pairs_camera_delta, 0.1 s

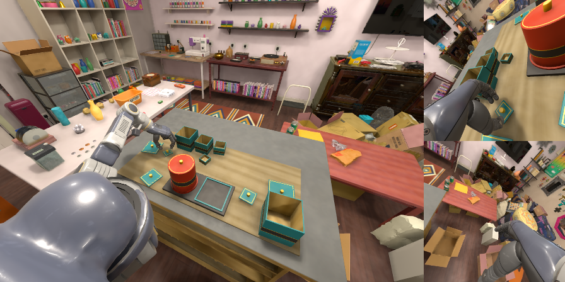R 634 86 215, 0 77 64, 76 -41 50, 96, tips 15 -12 123, 21 106 124, 4 106 125, -13 107 122, -28 104 102. L -232 28 790, 1 77 64, -96 18 -20, 36, tips 15 -21 124, 24 -72 125, 6 -72 125, -10 -40 66, -22 -39 59. Base. Head 36 40. Camera 587, 0 -77 -64

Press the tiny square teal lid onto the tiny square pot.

R: position x=+0 y=+0 z=+0 rotation rx=+0.0 ry=+0.0 rz=+0.0 | L: position x=-1 y=+11 z=+8 rotation rx=-0.1 ry=-0.3 rz=+0.4 grip=-10 thumb thumb_x=+0 thumb_y=-5 thumb_z=+0 index index_x=+0 index_y=+5 index_z=+0 middle middle_x=+0 middle_y=+5 middle_z=+0 ring ring_x=+0 ring_y=+0 ring_z=+0 little little_x=+0 little_y=+0 little_z=+0 | base forward=+0 left=+0 turn_left=+0.0 | head pan=-0.2 tilt=+0.0
